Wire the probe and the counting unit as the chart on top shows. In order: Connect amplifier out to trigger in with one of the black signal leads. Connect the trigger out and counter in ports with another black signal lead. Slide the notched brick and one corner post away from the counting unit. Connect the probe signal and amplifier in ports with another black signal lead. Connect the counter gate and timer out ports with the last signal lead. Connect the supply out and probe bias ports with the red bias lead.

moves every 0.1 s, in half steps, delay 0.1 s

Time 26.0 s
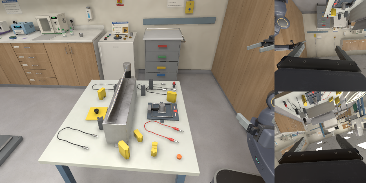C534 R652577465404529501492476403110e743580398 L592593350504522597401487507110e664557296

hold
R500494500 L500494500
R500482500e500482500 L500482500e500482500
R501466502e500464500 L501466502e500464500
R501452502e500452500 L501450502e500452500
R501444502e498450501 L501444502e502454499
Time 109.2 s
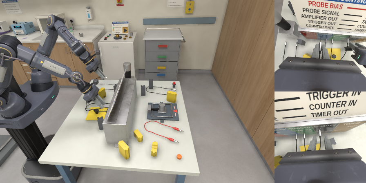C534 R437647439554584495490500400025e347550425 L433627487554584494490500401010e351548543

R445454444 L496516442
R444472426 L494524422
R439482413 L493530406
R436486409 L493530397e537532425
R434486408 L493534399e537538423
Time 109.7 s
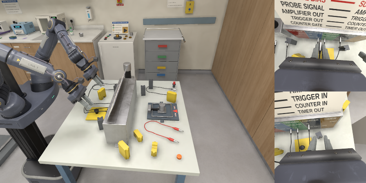C534 R423638422554584495490500400025e331542413 L433632469554584495490500401010e357551532

R436486407 L494540411
R442488418 L495556436
R457490440 L497576464
R475494466 L503584487
R489496486 L512582498
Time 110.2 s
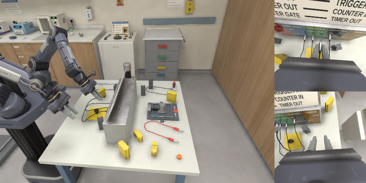C534 R409635402554584495490500400025e315539401 L432647452554584495490500401010e364560515

L520564500
L523544501
L519522502
L515510501
L508502500
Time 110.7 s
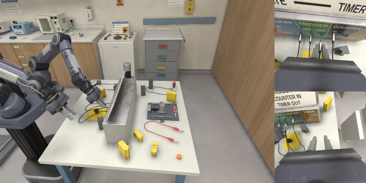C534 R409635401554584495490500400025e314539400 L437660451554584495490500401010e369568510

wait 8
L498498502
hold
R499498504 L499498504
hold
hold
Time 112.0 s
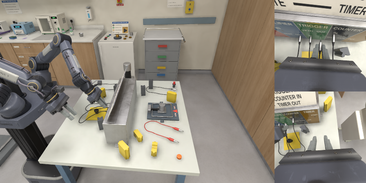C534 R409635401554584495490500400025e314539401 L438660451554584494490500401010e370569510

hold
L502498502
L508498500
L516496501
L521496502
L521496502
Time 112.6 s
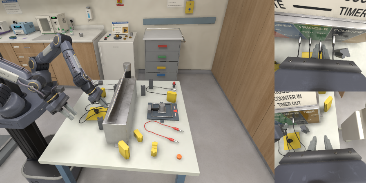C534 R409635401554584495490500400025e314539401 L440660451554584494490500401010e371570510

L517498503
L513498501e511516504
L510498500
L508498500
L508496500
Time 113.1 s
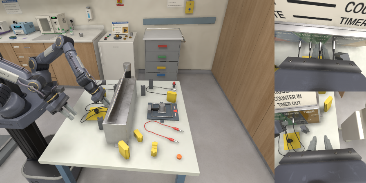C534 R409635401554584495490500400025e314539401 L444660451554584495490500401010e373573511

hold
hold
L511496502
L516496501
hold
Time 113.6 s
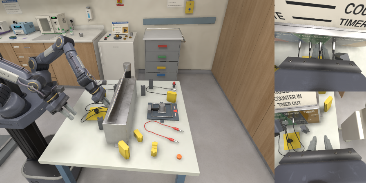C534 R409635401554584495490500400025e314539401 L445660451553584495490500401010e373574510

hold
L509498502
L502498502
R498498500
hold
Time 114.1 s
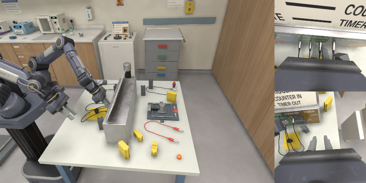C534 R409635401554584495490500400025e314539401 L445660451553584495490500401010e373574510

hold
hold
L502498502500500498510
L502498502500500498508
R498498502
L500498502
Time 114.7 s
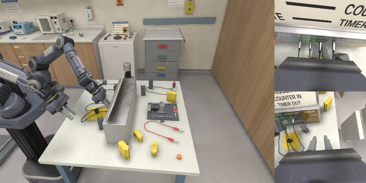C534 R409635401554584495490500400025e314539401 L445660451554584495490500401016e373574510

L493498504
L486500503500500500500
L478502503
L472504502
L470504504
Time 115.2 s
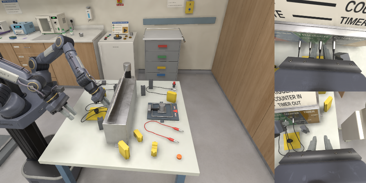C534 R409635401554584495490500400025e314539401 L443660451554584495490500401018e372573510

L474504503
L482504504
hold
L496498503
hold
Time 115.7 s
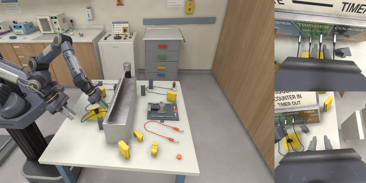C534 R409635401554584495490500400025e314539401 L438662451554584495490500401018e371570510

hold
L498498502500500500481
hold
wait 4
L502498500
L508496500
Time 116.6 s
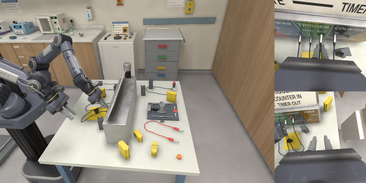C534 R409635401554584495490500400025e314539401 L438661451554584495490500401006e371570510

L516496499
L522494499
L527496501
L531496502
L535496503
